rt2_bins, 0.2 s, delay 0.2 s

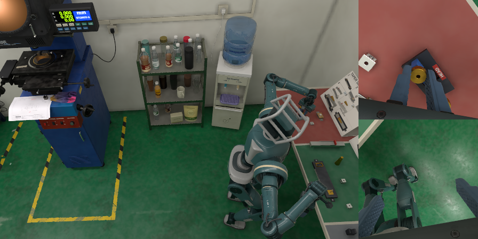R 242 -332 212, 0 1 -100, -21 -98 -1, 110. L 312 495 53, 0 0 -100, -74 67 0, 22. Base. Camera -226 -1044 1654, -18 61 -77, 97 24 -3

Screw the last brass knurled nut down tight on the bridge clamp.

0 128 128 128 128 128 128 0 128 128 128 128 128 91 181 128 128 128
